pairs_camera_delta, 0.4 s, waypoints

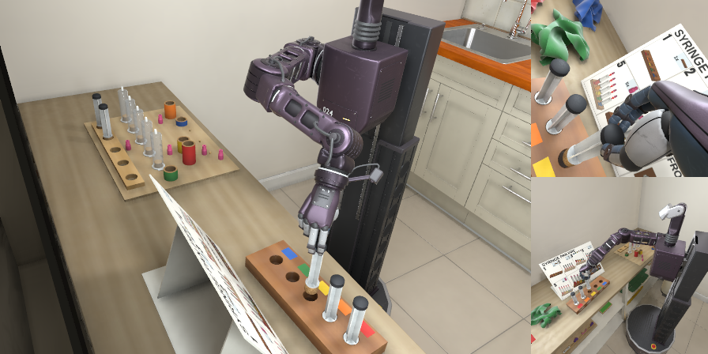R 106 131 855, -6 83 56, -42 49 -76, 20, tips 13 22 104, 20 55 105, 5 56 105, -9 35 47, -18 35 43. Base. Camera 765, 6 -82 -56

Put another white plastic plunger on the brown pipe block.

position x=+0 y=+4 z=+5 rotation rx=-0.4 ry=-0.5 rz=-1.1 grip=-15 thumb thumb_x=+1 thumb_y=+16 thumb_z=-5 index index_x=-1 index_y=-8 index_z=-2 middle middle_x=+0 middle_y=-9 middle_z=-3 ring ring_x=+0 ring_y=+0 ring_z=+0 little little_x=+1 little_y=-1 little_z=+1 | base forward=+0 left=+0 turn_left=+0.0
